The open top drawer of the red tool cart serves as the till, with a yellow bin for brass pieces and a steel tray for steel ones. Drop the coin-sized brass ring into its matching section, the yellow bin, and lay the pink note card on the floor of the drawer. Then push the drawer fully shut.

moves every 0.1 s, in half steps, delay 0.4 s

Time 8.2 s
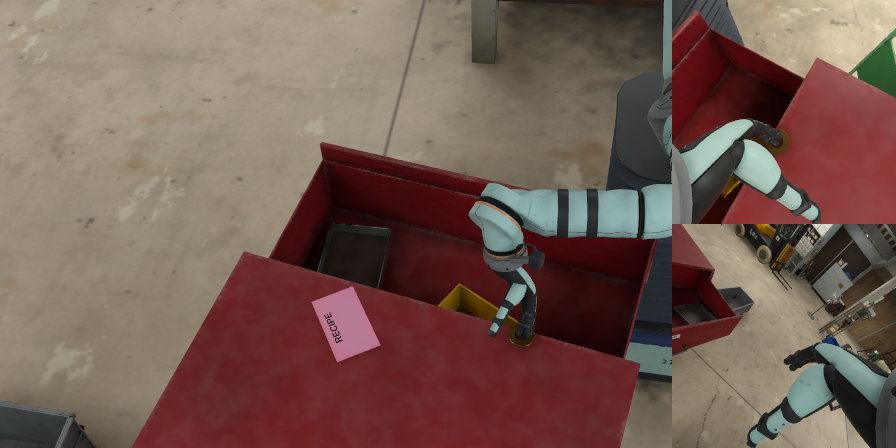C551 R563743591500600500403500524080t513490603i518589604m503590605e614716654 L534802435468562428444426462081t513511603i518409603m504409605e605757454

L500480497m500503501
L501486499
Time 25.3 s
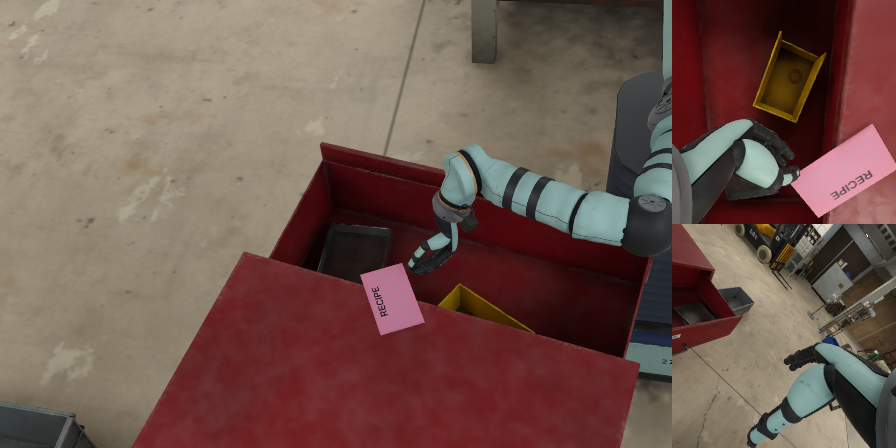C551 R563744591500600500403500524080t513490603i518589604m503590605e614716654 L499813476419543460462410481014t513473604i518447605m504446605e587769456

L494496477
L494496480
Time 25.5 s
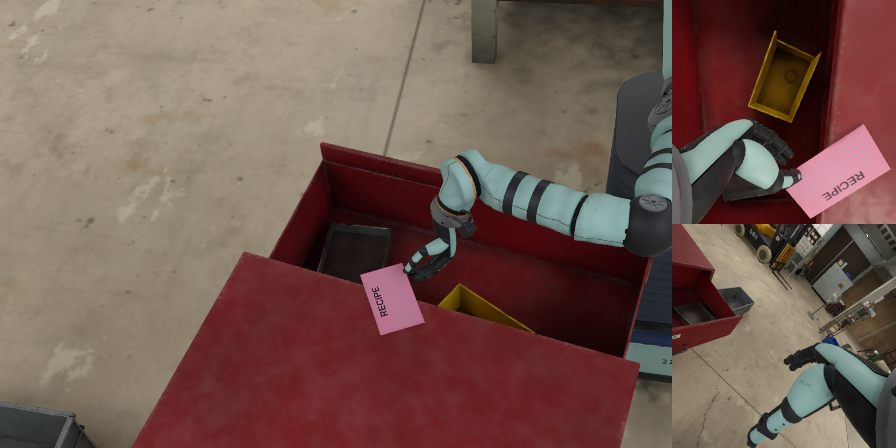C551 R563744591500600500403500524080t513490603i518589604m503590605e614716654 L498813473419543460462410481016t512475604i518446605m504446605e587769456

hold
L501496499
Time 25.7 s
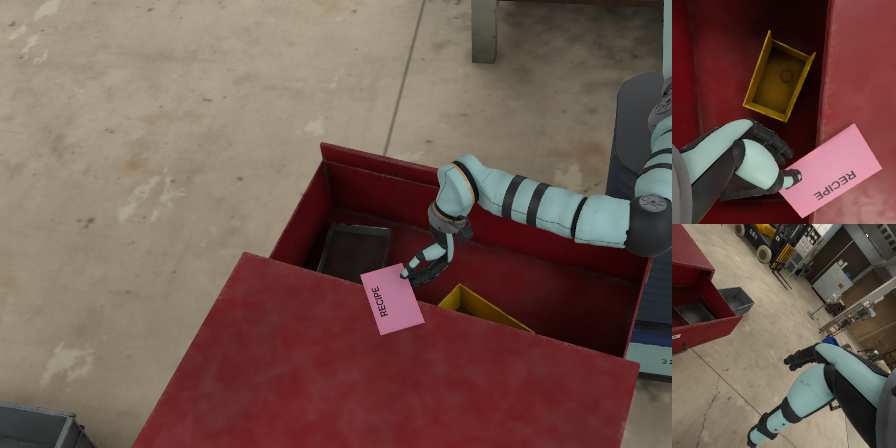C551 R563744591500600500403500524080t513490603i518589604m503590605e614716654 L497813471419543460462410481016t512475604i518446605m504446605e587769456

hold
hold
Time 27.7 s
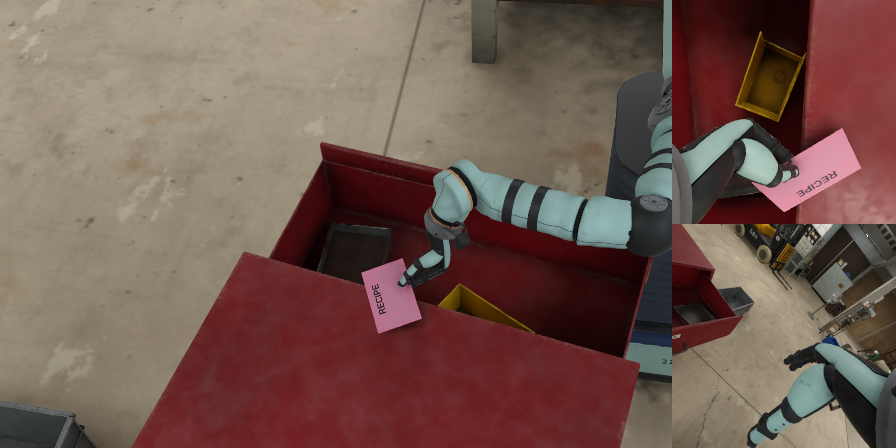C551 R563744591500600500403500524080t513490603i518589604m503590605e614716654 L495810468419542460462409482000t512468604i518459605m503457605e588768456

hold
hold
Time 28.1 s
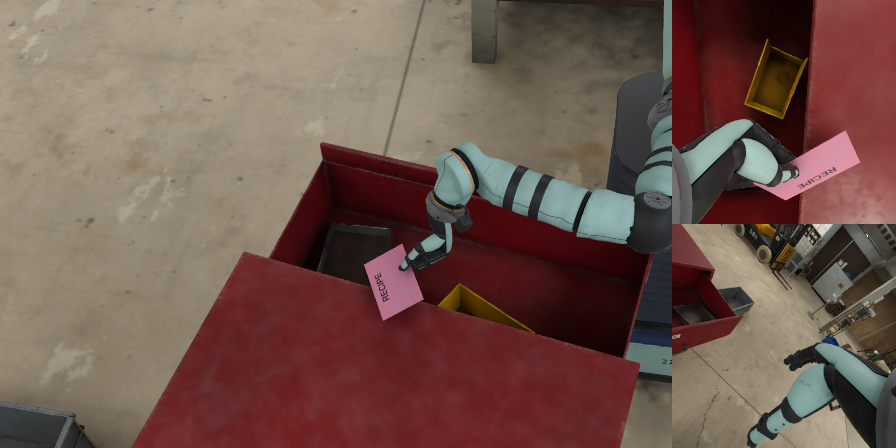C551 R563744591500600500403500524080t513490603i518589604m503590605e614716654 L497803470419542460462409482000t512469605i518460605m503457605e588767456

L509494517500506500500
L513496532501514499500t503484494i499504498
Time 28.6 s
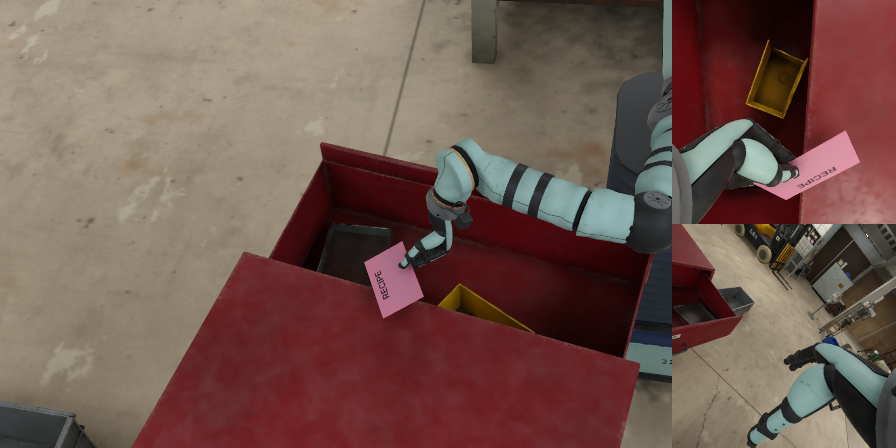C551 R563744591500600500403500524080t513490603i518589604m503590605e614716654 L497803471419542460462409482000t512469605i518460605m503457605e588767456

L529494577503536494500
L530500579503536494500e493498504
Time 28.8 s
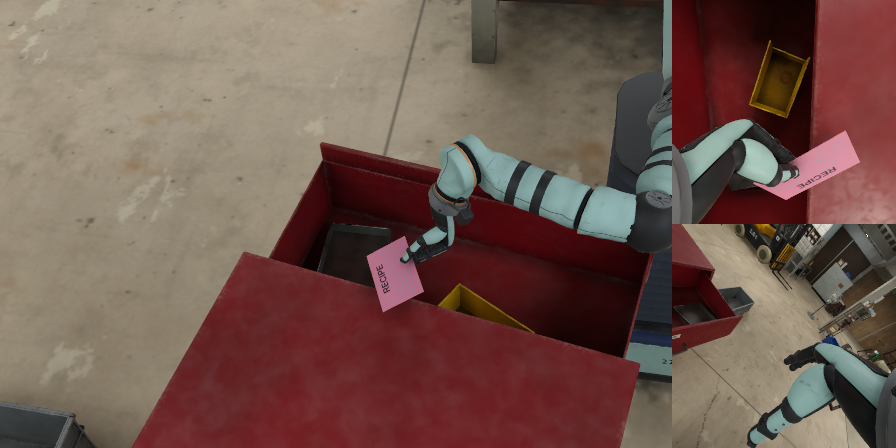C551 R563744591500600500403500524080t513490603i518589604m503590605e614716654 L498803474417543464460410483000t512469605i518460605m503457605e588767456

L526512574501536493500
L517546555503528494500m501504497
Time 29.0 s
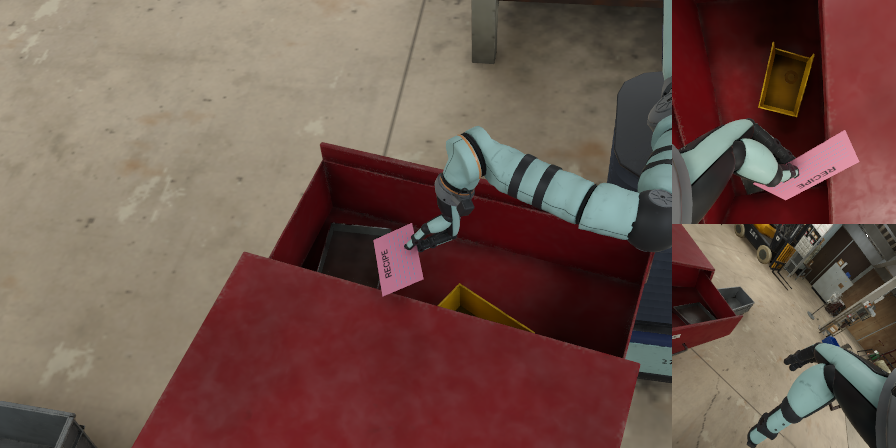C551 R563744591500600500403500524080t513490603i518589604m503590605e614716654 L500802482414545474457411488000t512469605i518460605m503457605e589766456

L505580530503518497500
L497596511
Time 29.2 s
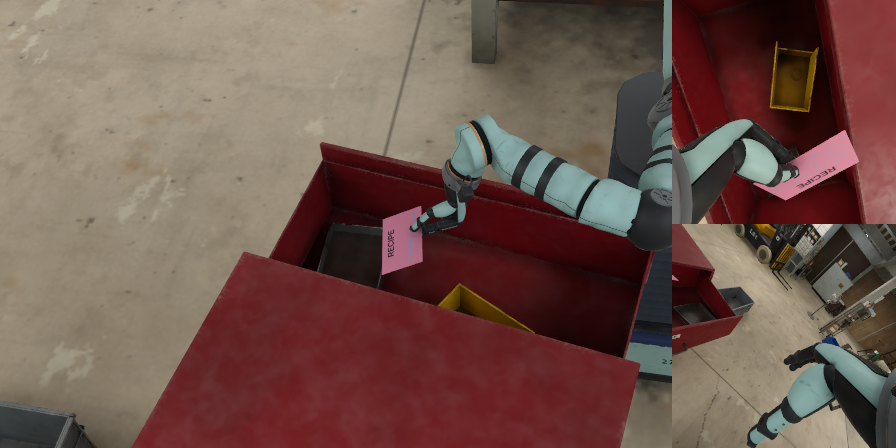C551 R563744591500600500403500524080t513490603i518589604m503590605e614716654 L503802490413547486454412494000t512469605i518460605m503457605e589766456

L496602502500502500500
L499604499
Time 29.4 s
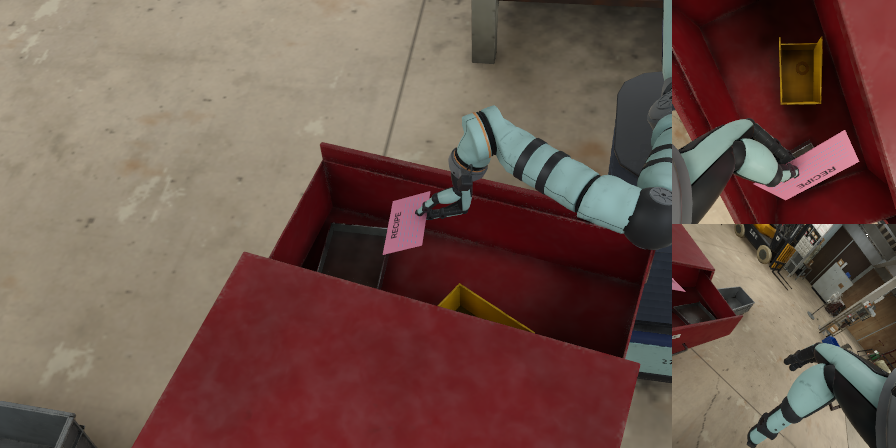C551 R563744591500600500403500524080t513490603i518589604m503590605e614716654 L506804499413549498451413500000t512469605i518460605m503457605e588766457

L501602499
L503598500
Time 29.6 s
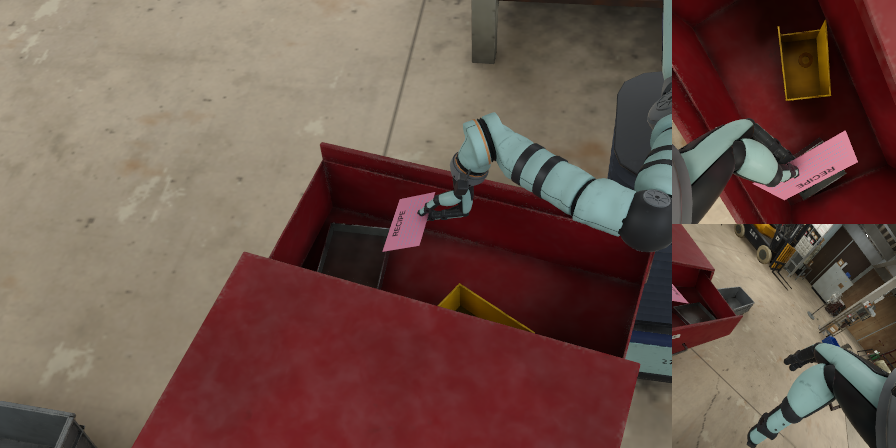C551 R563744591500600500403500524080t513490603i518589604m503590605e614716654 L506813503414550505450413503000t512469605i518460605m504457604e587768457

L503592500
L503578500
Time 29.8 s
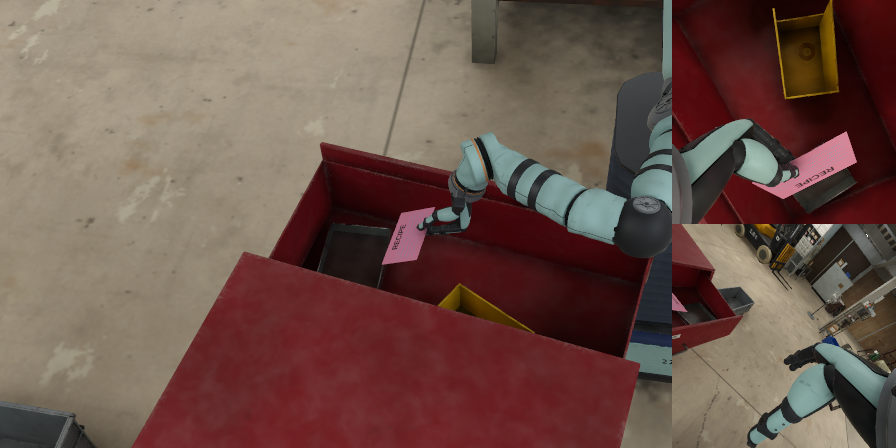C551 R563744591500600500403500524080t513490603i518589604m503590605e614716654 L505825503414550506450413503000t512469605i518460605m504457604e585771457

L503560500
L503544500t504483494i499503499
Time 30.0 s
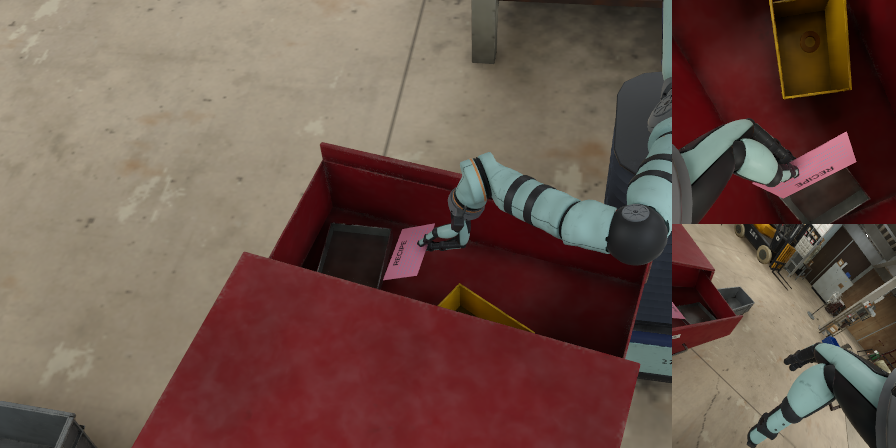C551 R563744591500600500403500524080t513490603i518589604m503590605e614716654 L505840503414550506450414503000t512469605i518460605m504457604e582779457

L503532503
L504518501
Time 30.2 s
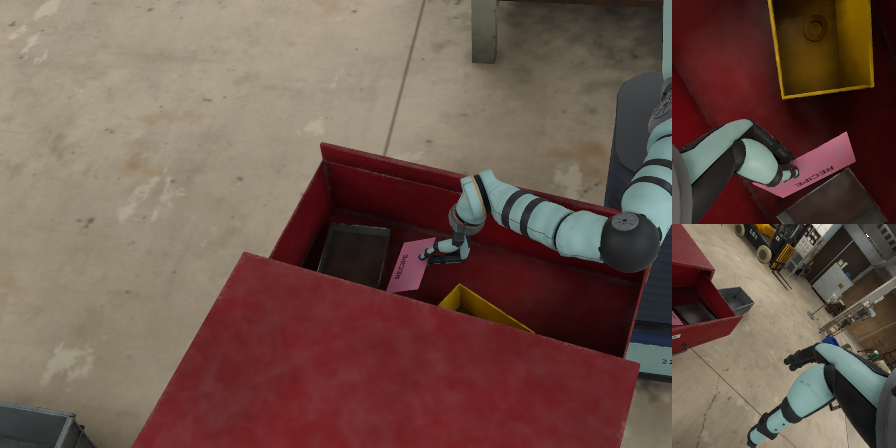C551 R563744591500600500403500524080t513490603i518589604m503590605e614716654 L505847503414550506450413503000t512469605i518460605m504457604e581781457

Li500506497
hold
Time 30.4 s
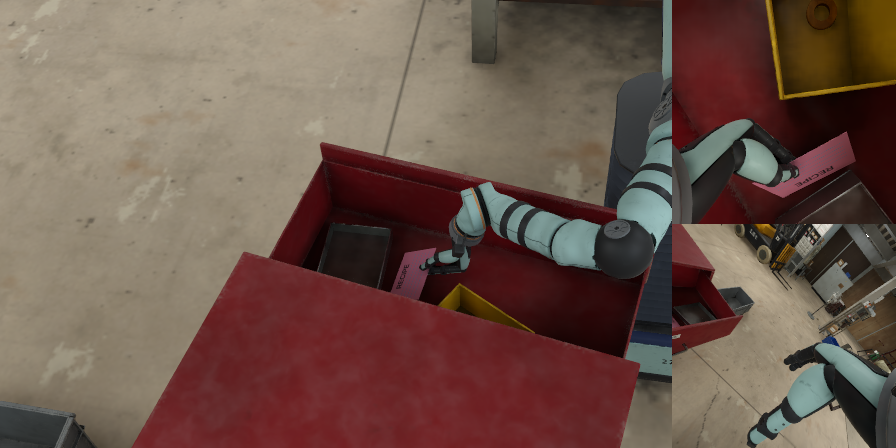C551 R563744591500600500403500524080t513490603i518589604m503590605e614716654 L505856503414550506450413503000t512469605i518460605m504457604e580787458

hold
L501498499498500493500t502489496i499506498m500504499
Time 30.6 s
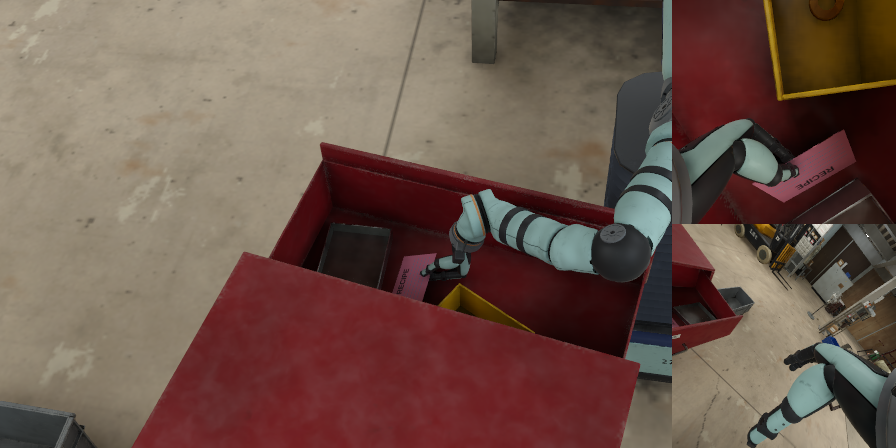C551 R563744591500600500403500524080t513490603i518589604m503590605e614716654 L505860503414550506450413503000t513467605i517458606m504456604e580788458

L503496500500500486500t500496499i499502500m500501500
L503494500498500479500t500501500i499500500m500500499
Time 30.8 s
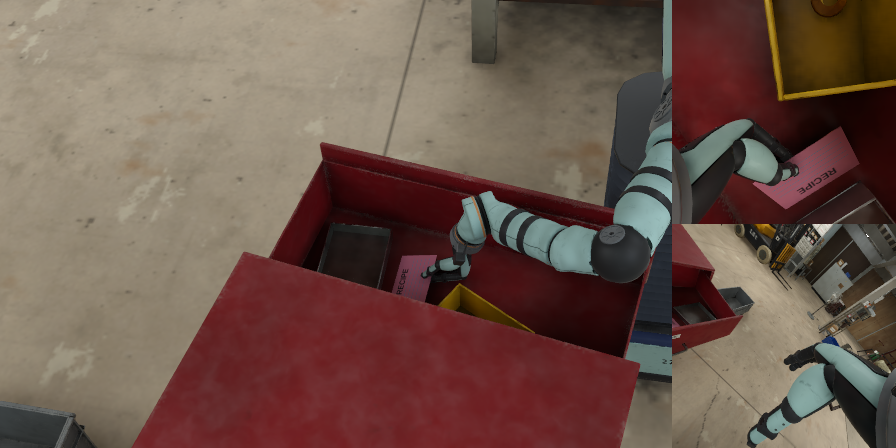C551 R564743591500600500403500524080t513490603i518589604m503590605e614716654 L505860503414550506450413503000t513467605i518457606m504457604e580788458

L503492500498500470500t500502500i500499500m500499499
L504492501496500466500t500502500i500498500m500499499
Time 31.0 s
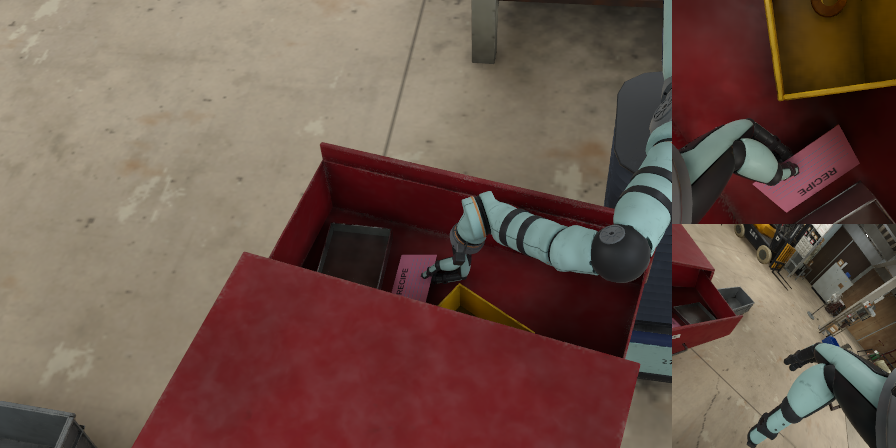C551 R564744591500600500403500524080t513490603i518589604m503590605e614716654 L505860503414551506449414503000t513467604i518457605m504456604e579788458

L506492503496500466500t500502500i500497500m500498500
L506492503498500468500t500505500i500492500m500494500
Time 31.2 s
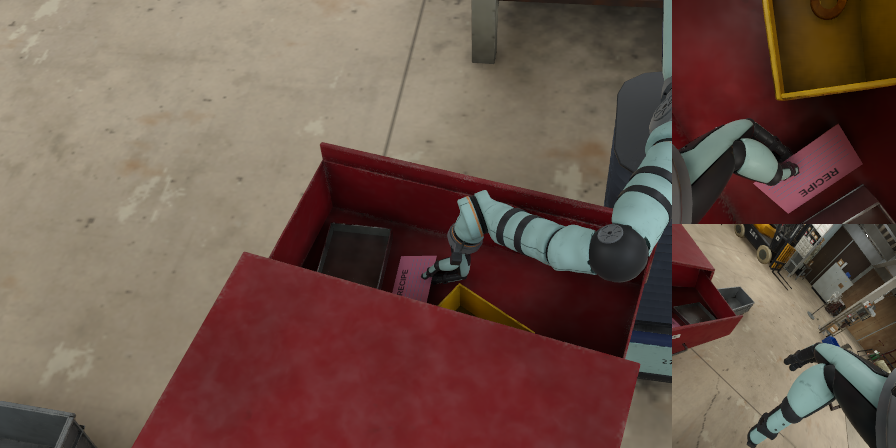C551 R563744591500600500403500524080t513490603i518589604m503590605e614716654 L506860502418557506443418504000t513467605i518456606m504455605e578788459

L506494500497500469500t500512499i500486500m500487500
L508494500498500473500t500513499i500486499m499485500
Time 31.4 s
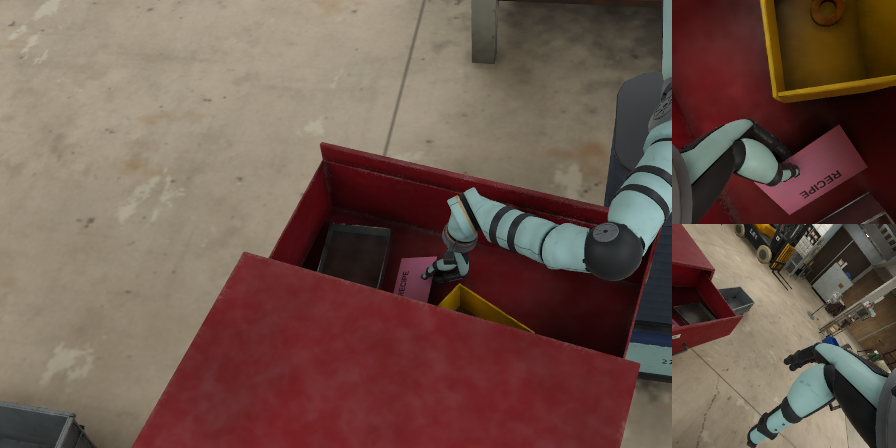C551 R563744591500600500403500524080t513490603i518589604m503590605e614716654 L506860502423564505436423504001t513469605i517456606m504455605e577789460

L514492503498500479500t500509499m499490500
L528486499t500504500m499496500
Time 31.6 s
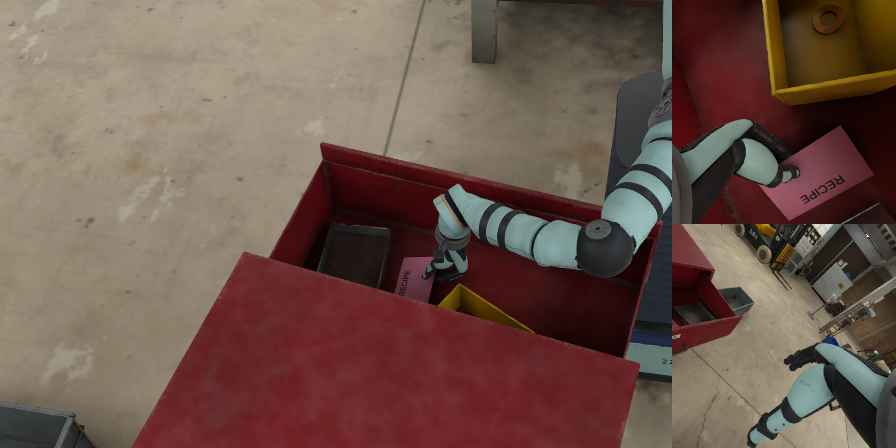C551 R563744591500600500403500524080t513490603i518589604m503590605e614716654 L507860502432573505427432505004t513470605i517454606m504454605e574789462

L538476501499496499500
L531446505497490506500
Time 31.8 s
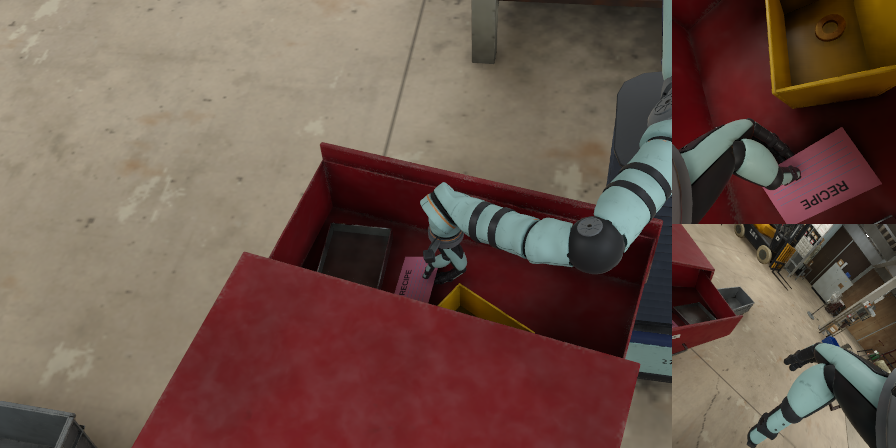C551 R563744591500600500403500524080t513490603i518589604m503590605e614716654 L507860502442581504419442506012t513474605i517449606m504449605e571790465

L517416508496484510500e515450490
L507402513496480513500
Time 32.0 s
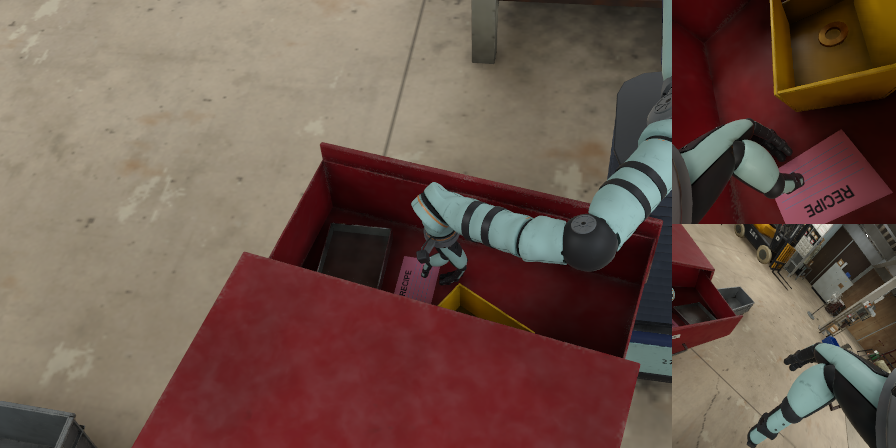C551 R563744591500600500403500524080t513490603i518589604m503590605e614716654 L509859502449586504414449506029t513482604i517441605m504440605e569790466

L505396515496480513500
L506396514496480513500
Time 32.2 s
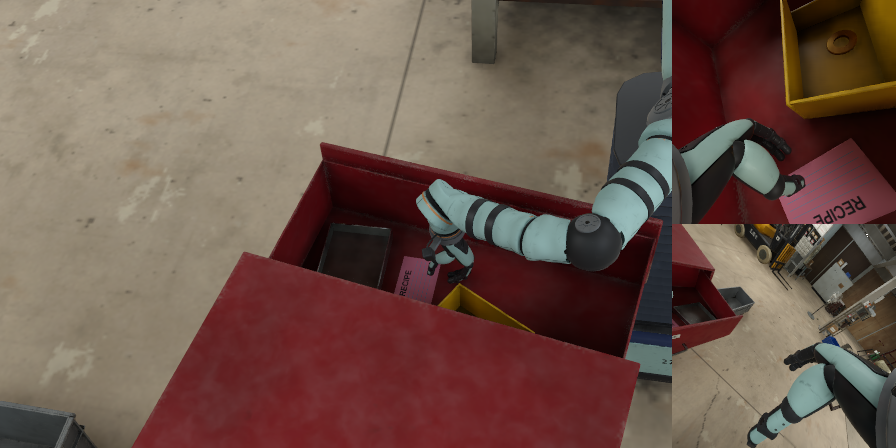C551 R563744591500600500403500524080t513490603i518589604m503590605e614716654 L514856502449586502414449505031t513483604i517439605m503439605e572785463

L505394515496478513500
L506394520495478514500
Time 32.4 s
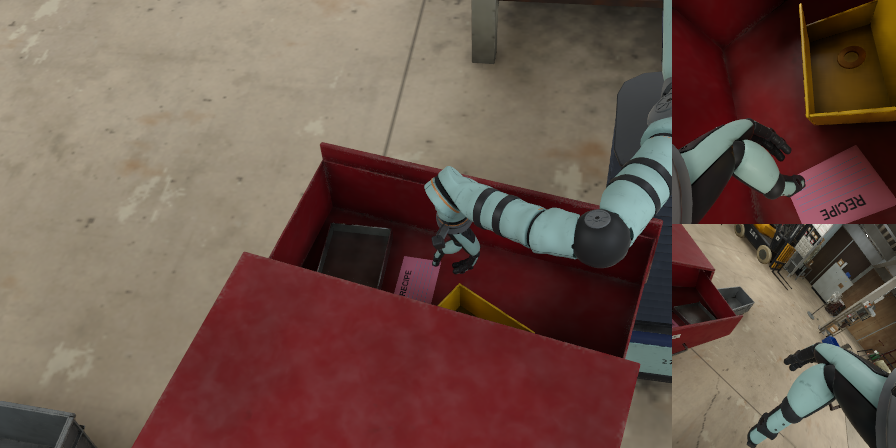C551 R564743591500600500403500524080t513490603i518589604m503590605e614715654 L515846503445583497417445500031t513483604i517439605m503439605e574779463

L510396524493478516500
L516410541495474517500
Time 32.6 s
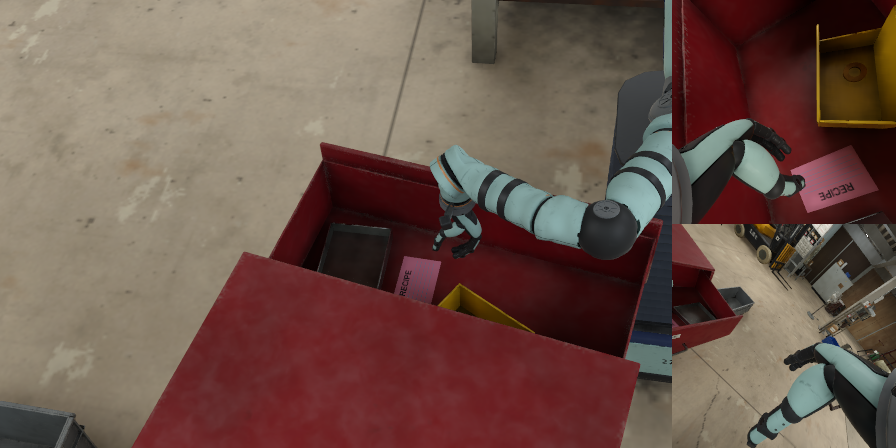C551 R564744591500600500403500524080t513490603i518589604m503590605e614715654 L515835505441580491420441494031t513483604i517439605m503439605e575775462

L522426560495472517500
L530452579493470519500
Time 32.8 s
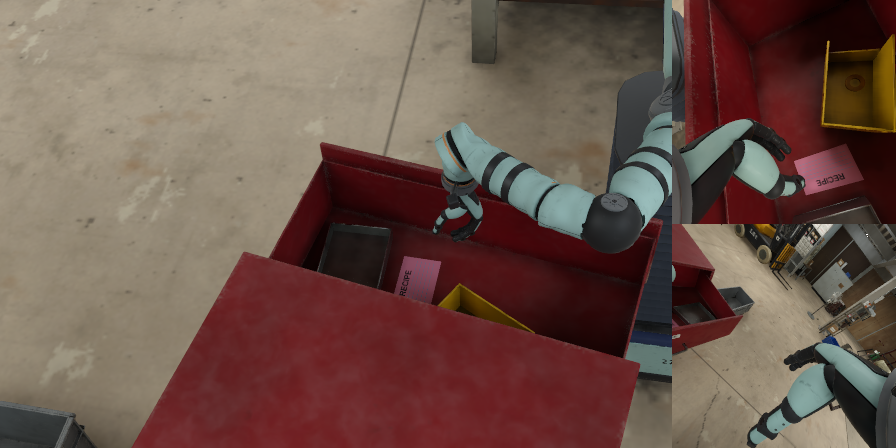C551 R563744591500600500403500524080t513490603i518589604m503590605e614715654 L516823506438577485424437489031t513483604i517439605m503439605e576771463

L534474591493470519500
L537492597493472519500
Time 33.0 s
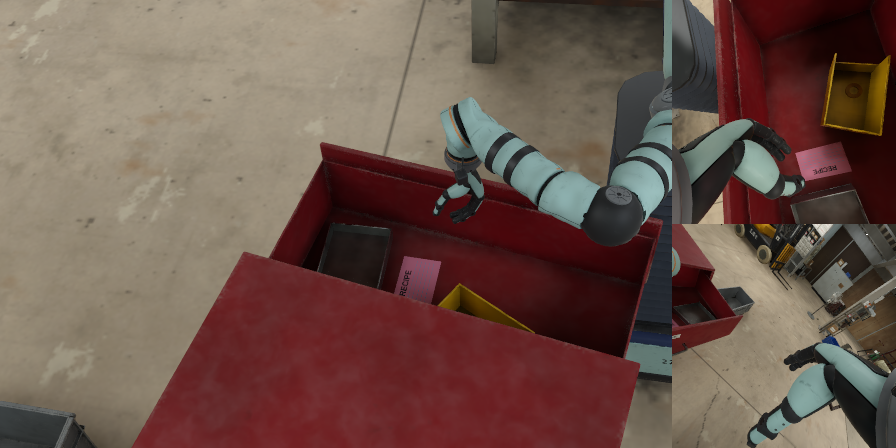C551 R563744591500600500403500524080t513490603i518589604m503590605e614715654 L517812509435573478429431484031t513483604i517439605m503439605e574768464

L539506598495474517500
L534532583496476516500
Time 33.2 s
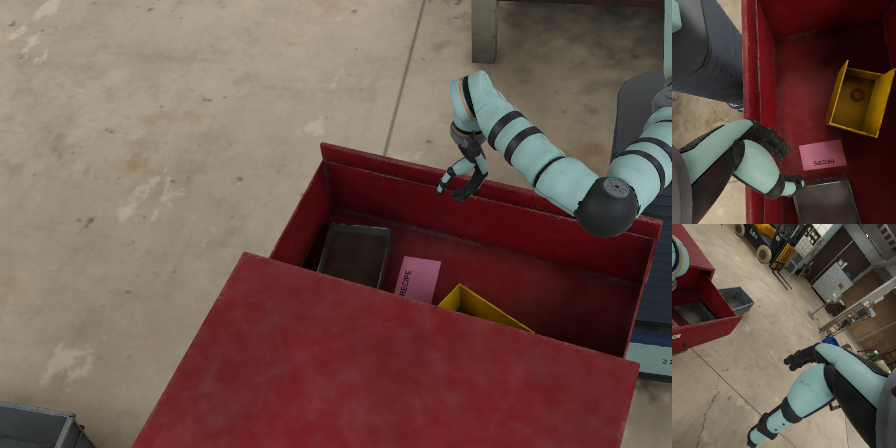C551 R564743591500600500403500524080t513490603i518589604m503590605e614715654 L519805516433567469436426478031t513483604i517439605m503439605e570766469

L525560560497480514500
L513580529499486510500
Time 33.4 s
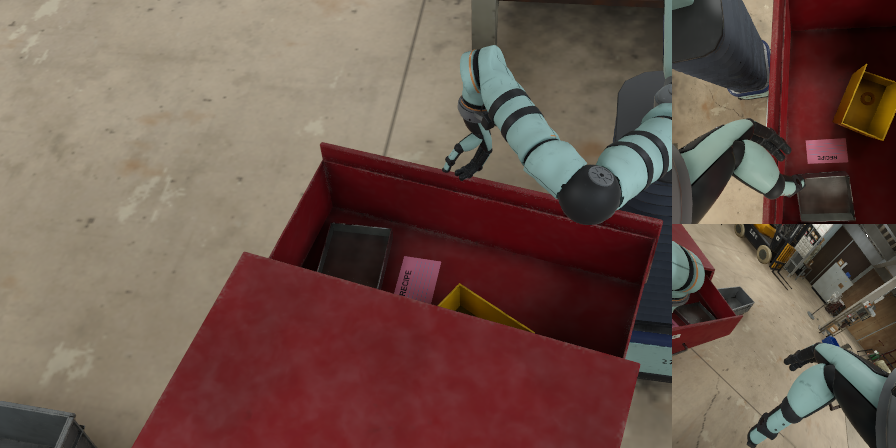C551 R563744591500600500403500524080t513490603i518589604m503590605e614715654 L523803526432561459444421473031t513483604i517439605m503439605e564764476

L503586506500492506500
L500572494500496503500
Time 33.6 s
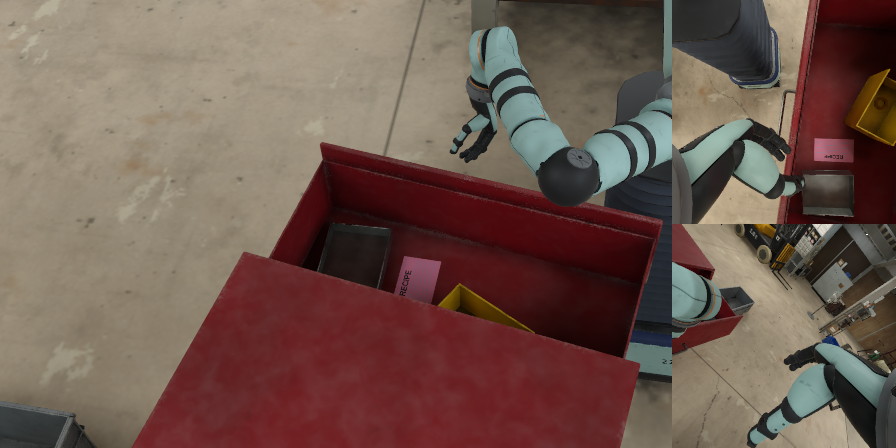C551 R563744591500600500403500524080t513490603i518589604m503590605e614715654 L526804534433557453451418471031t513483604i517439605m503439605e560763481

L501548493501498501500
L503522497
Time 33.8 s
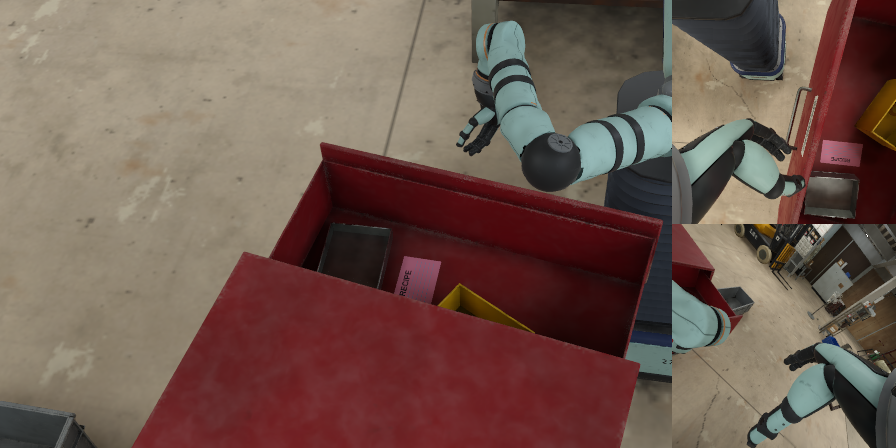C551 R564744592500600500403500524080t513490603i518589604m503590605e614715654 L529811541433552447458415469031t513483604i517439605m503439605e556765488

L503504500500500500500
hold
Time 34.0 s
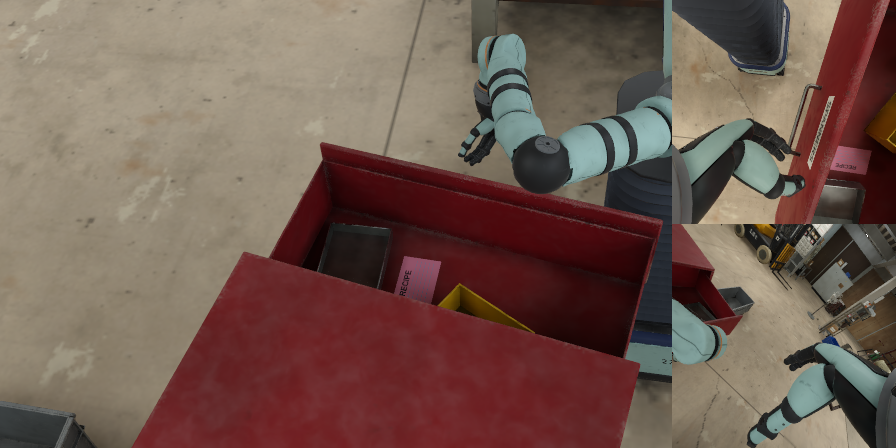C551 R563744592500600500403500524080t513490603i518589604m503590605e614715654 L529821542434550444461414468031t513483604i517439605m503439605e553770490

hold
L494496486
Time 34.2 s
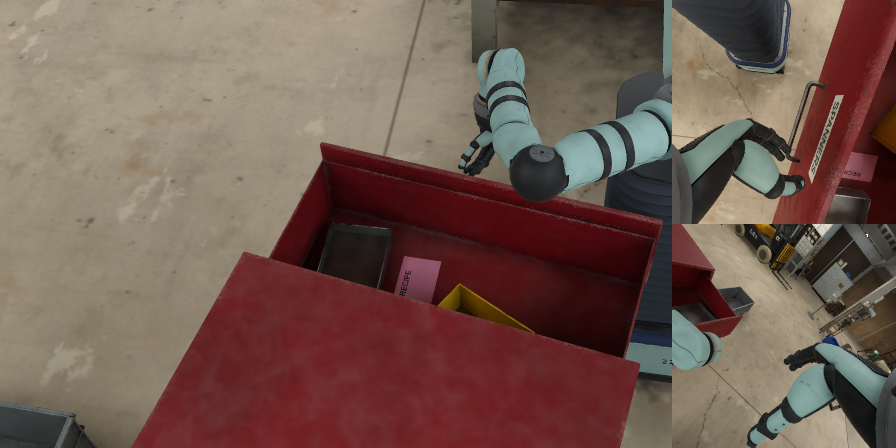C551 R563744591500600500403500524080t513490603i518589604m503590605e614715654 L529827541435550443462413467031t513483604i517439605m503439605e553774489

L488496469
L485496458
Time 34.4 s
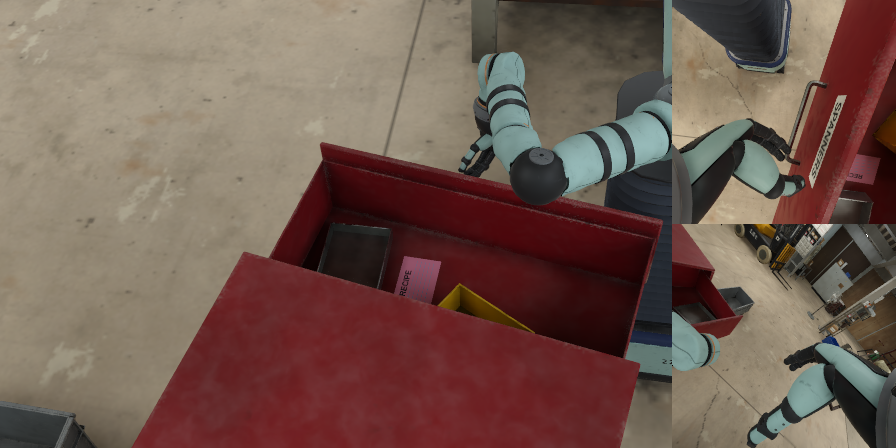C551 R564743591500600500403500524080t513490603i518589604m503590605e614715654 L529828541435550443462413467031t513483604i517439605m503439605e553775489

L482496452
L473498438
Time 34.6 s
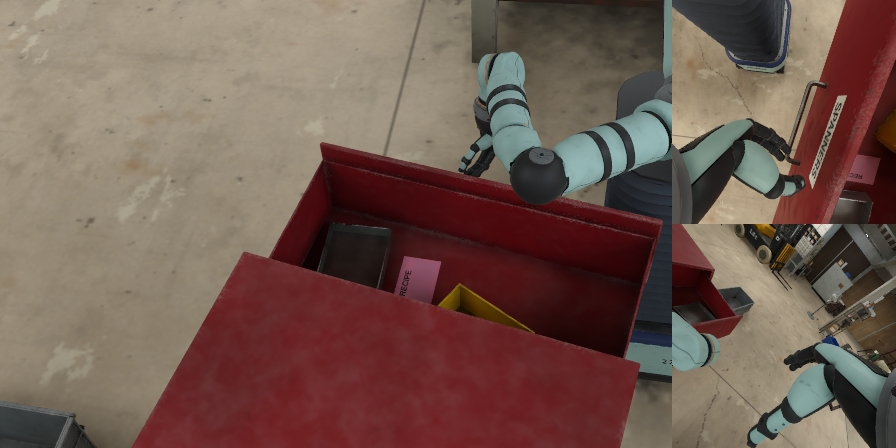C551 R563744591500600500403500524080t513490603i518589604m503590605e614715654 L528828540435550443462413467031t513483604i517439605m503439605e553775488

L469498426t503504501
L463500417
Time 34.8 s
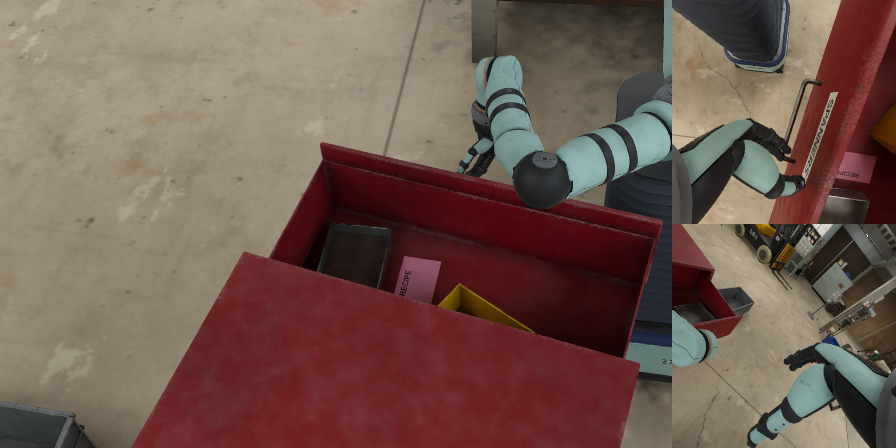C551 R563744591500600500403500524080t513490603i518589604m503590605e614715654 L527828536435550443462414467029t511481604i517439605m503439605e556775484

L463498415t504505501
L464498413t504505501
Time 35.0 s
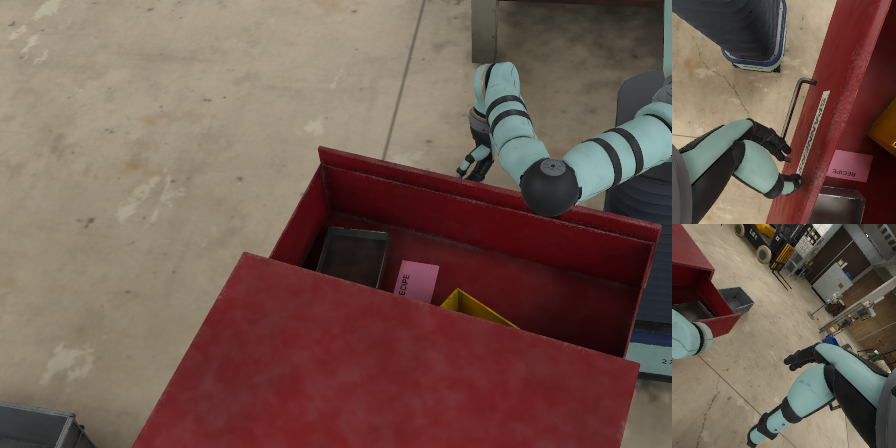C551 R564743592500600500403500524080t513490603i518589604m503590605e614715654 L524827531435550443462413467028t510479604i517439605m503439605e559775479

L464496416
L464496416t504505501
